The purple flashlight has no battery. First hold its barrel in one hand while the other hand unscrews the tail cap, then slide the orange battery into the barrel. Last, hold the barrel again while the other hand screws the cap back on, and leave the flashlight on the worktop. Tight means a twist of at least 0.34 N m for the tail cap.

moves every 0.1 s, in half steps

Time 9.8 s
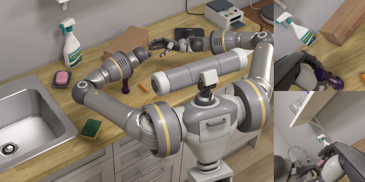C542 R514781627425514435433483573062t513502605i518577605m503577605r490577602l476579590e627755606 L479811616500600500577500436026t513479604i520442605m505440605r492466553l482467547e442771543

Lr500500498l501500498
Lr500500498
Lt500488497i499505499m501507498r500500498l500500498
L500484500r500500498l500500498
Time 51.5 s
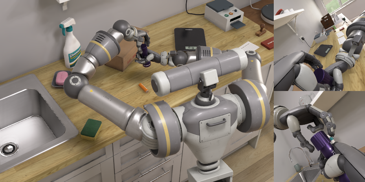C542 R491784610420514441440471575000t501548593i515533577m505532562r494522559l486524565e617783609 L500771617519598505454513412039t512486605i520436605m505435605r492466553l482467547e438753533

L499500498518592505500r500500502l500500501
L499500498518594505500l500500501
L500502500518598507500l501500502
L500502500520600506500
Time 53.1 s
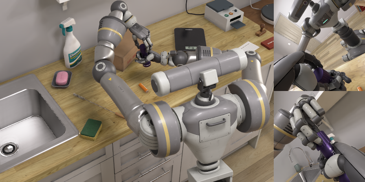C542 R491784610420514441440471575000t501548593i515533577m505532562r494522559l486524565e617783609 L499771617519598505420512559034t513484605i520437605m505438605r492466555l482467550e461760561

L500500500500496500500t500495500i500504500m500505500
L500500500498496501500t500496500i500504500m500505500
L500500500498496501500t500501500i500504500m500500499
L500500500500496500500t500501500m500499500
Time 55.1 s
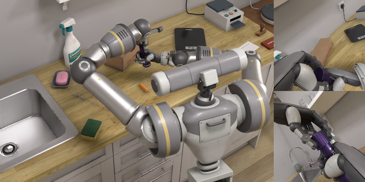C542 R491784610420514441440472575000t501548593i515533577m505532562r494522559l486524565e617783609 L499771617519598505545496411026t513480604i520442605m505441605r491466548l482466543e445737536

L500500504480398494500t502483495i499506498m500508497r500499499l500499499
L500498500485418496500t501481495i499507498m500509497e557464541
L500500500493458499500t501479494i499508498m500510497r500499499
L499500498t501482495i499507498m500509497r500499499
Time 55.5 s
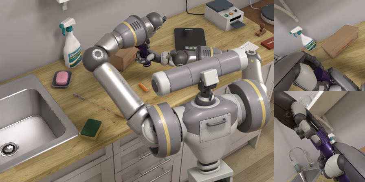C542 R492784610420514441440471575000t501548593i515533577m505532562r494522559l486524565e617783609 L500771618519598506581488443026t513480604i520443605m505441605r492465547l482465543e456730543

Lt501486496i499505499m501507498
hold
L502498499m500507498r500499500
L500492500
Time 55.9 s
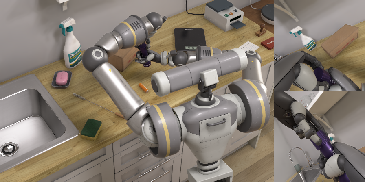C542 R492784610420514441440471575000t501548593i515533577m505532562r494522559l486524565e617783609 L500770618519598505581487443027t513480604i520442605m505441605r492464547l482465542e456730543

L498492501
hold
hold
L483476496
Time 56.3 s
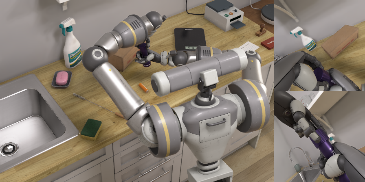C542 R492784610420514441440471575000t501548593i515533577m505532562r494522559l486524565e617783609 L499769618519598505581487442026t513480604i520442605m505441605r492464547l482465542e456730543

L464460492500502500500
L453480492501512502500
L450512496502526504500
L454530498502534504500
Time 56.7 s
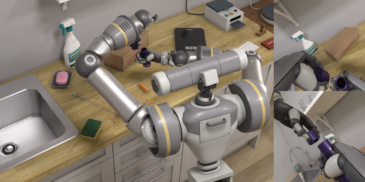C542 R492784610420514441440471575000t501548593i515533577m505532562r494522559l486524565e617783609 L489767616518598503573489432026t513480604i520442605m505441605r492464547l482465542e450732537

R503500503 L460534498502536505500e462528468
R528498510 L466536497502536505500
R556498519 L472540497502536505500
R576500528 L480546498502536505500
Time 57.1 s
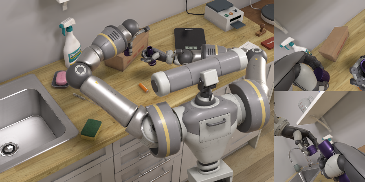C542 R500784613420514441440471575000t501548593i515533577m505532562r494522559l486524565e623779608 L481776616514599501551493414026t513480604i520442605m505441605r492464547l482465542e442739531

R586502532 L482548499504536505500
R589500533502500499500 L487550499503536503500
R583500531 L491550500502536504500
R573500527 L496550500502536505500e486526489
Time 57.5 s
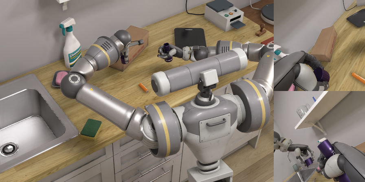C542 R517784619420515442440471575000t501548593i515533577m505532562r494522559l486524565e637769603 L479785616512599499529496404026t513480604i520442605m505441605r492464547l482465542e436748527

R561502524 L498552501502536505500e489524490
R547500517 L500552500502536505500
R533500512 L500552500502536505500t500486497m500508497
R517502508 L500552500502536504500
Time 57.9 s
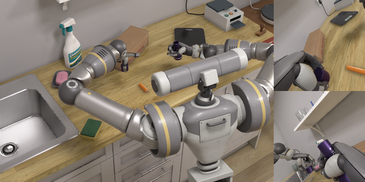C542 R528784624420515442440471575000t501548593i515533577m505532562r494522559l486524565e644766599 L478799616506600498498499400027t512480604i520442605m505441605r492464547l482465542e434754525

R503500503 L500550500502536504500
L500550500502536505500
L502550499502536505500
L502552499502536505500e497522503
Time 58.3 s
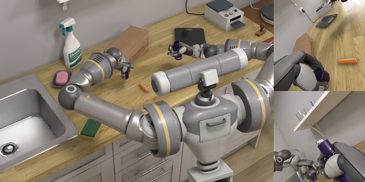C542 R528784624420515442440471575000t501548593i515533577m505532562r494522559l486524565e644766599 L479810616502600499470500405027t512480604i520442605m505441605r492464547l482465542e433760525

L500556500502534504500e499522503
L500566500501520502500e500528504
L501574497e501530506
L499568498e501526506
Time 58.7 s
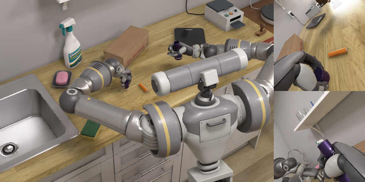C542 R528784624420515442440471575000t501548593i515533577m505532562r494522559l486524565e644766599 L479825615501600499459499409027t512480604i520442605m505441605r492464547l482465542e433766527

L499552503
L500534500
L502520499
L500510500
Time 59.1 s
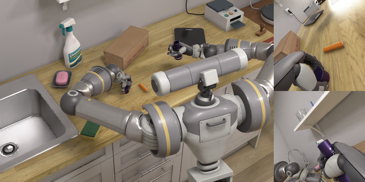C542 R528784624420515442440471575000t501548593i515533577m505532562r494522559l486524565e644766599 L479831616501600499459500409027t512480604i520442605m505441605r492464547l482465542e433770528

hold
hold
hold
Lt500493499i499503500m500504499
Lt500501500i500501500m500501500
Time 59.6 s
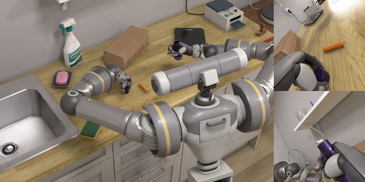C542 R528784624420515442440471575000t501548593i515533577m505532562r494522559l486524565e644766599 L478832616501600499459500409027t512481604i520442605m505441605r492464547l482465542e433770528

Li500499500m500499500
hold
Lt500500499i500498500m500499500
Lt500501500i500498500m500498500
Lt500505500i500495500m500495500
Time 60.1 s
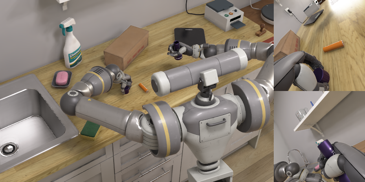C542 R528784624420515442440471575000t501548593i515533577m505532562r494522559l486524565e644766599 L478832616501600499459500409031t512483604i520440605m505439605r492464547l482465542e433770528

Lt500506500i500494500m500493500r500500503l500501501
Lt501504500i500495500m500496500r500502505l500502504
Li500497500m500498500r500501503l501503504
Lr500502505l500501505
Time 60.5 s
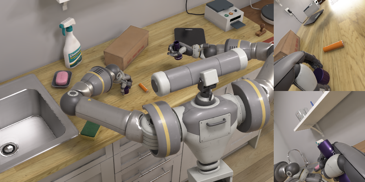C542 R528784624420515442440471575000t501548593i515533577m505532562r494522559l486524565e644766599 L478832616501600499459500409042t512488604i520434605m505433605r492465551l482467546e433770528

Lr500501504
Lr500501504
Ll500500501
Ll501500501
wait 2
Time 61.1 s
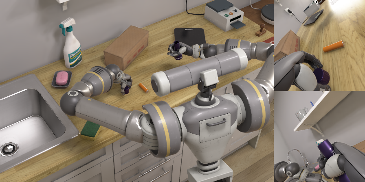C542 R528784624420515442440471575000t501548593i515533577m505532562r494522559l486524565e644766599 L478832616501600499459500409042t513488604i520434605m505433605r492466555l482467549e433770528

L502474499501502502500t500497500i500502500m500503500l500500501
L508446499503508501500t500494500
L526434500504522505500t500499500i500501500m500501500
L546440500507534510500t500497500i500501500m500501500
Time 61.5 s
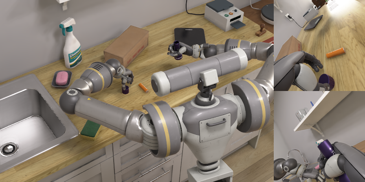C542 R528784624420515442440471575000t501548593i515533577m505532562r494522559l486524565e644766599 L480824615500600501454500411037t513485604i520435605m505436605r492466556l482467550e433767527

L568460501509542511500t500501500e515478529
L582484499509542511500e519486538
L580504498508538509500e520498541
L567518499508534508500e520506537
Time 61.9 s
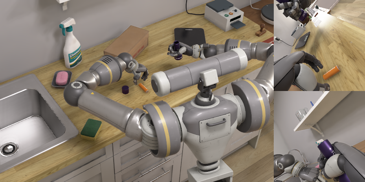C542 R528784624420515442440471575000t501548593i515533577m505532562r494522559l486524565e644766599 L497818616492599510427501432037t513485604i520436605m505436605r492466556l482467550e437764535

L541530499505526507500
L520536500504518505500
L506526499
hold
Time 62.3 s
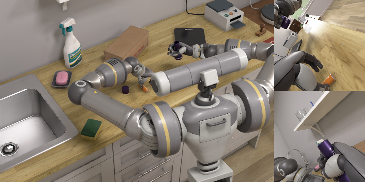C542 R528784624420515442440471575000t501548593i515533577m505532562r494522559l486524565e644766599 L503824616490598514418500443037t513485604i520436605m505436605r492466556l482467550e439767539

hold
hold
hold
L498502501
